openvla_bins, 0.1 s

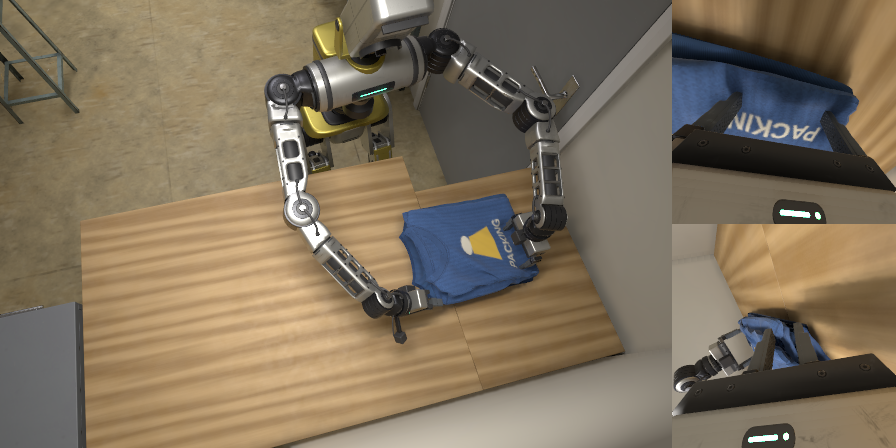R 264 218 1171, 78 13 61, -61 37 70, 27. L 519 65 1245, -2 39 92, 25 90 -37, 110. Base. Camera 1223, 3 -38 -93

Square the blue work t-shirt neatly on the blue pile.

129 128 129 128 128 128 64 128 128 128 128 128 128 255 128 128 128
